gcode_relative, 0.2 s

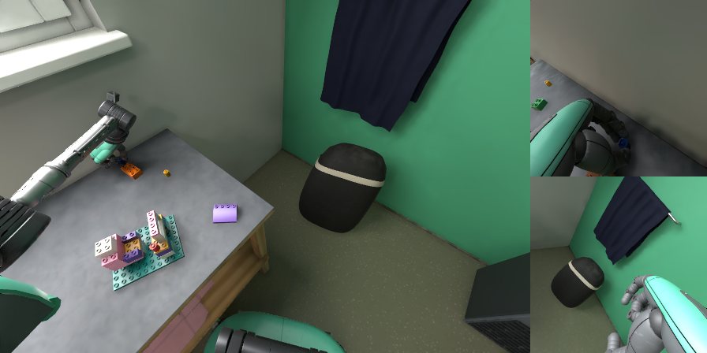R 380 -298 355, 1 0 -100, 100 0 1, 28, tips 16 17 107, 16 76 108, 7 43 74, -10 40 66, -22 40 59. L 529 616 23, 22 15 -96, 54 -84 -1, 13, tips 15 -32 125, 24 -59 126, 7 -61 126, -10 -40 66, -22 -39 60. Base. Head 12 40. Camera 175 18 507, 59 16 -79, 20 -98 -5

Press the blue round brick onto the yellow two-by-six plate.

T1 G91 G1 X0.0 Y0.0 Z0.0 A0.0 B0.0 C0.0 S27.7
T2 G91 G1 X0.0 Y0.0 Z0.0 A0.0 B0.0 C0.0 S0.0
T2 M100 (thumb) -0.1 -0.6 -0.9
T2 M100 (index) 0.1 2.7 -0.8
T2 M100 (middle) 0.0 3.5 -0.9
